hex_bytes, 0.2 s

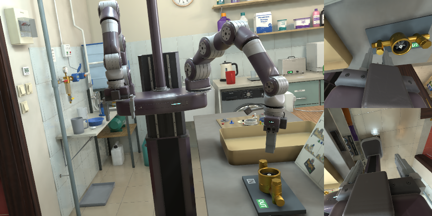R -201 261 1216, 0 100 0, -100 0 4, 94. L 347 395 1035, -11 99 3, -43 -2 -90, 31. Base. Camera 1394, -2 20 98, 99 11 0

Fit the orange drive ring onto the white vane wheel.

8017FB8008008008000007DD5267D27FE8436BDAC2800800800
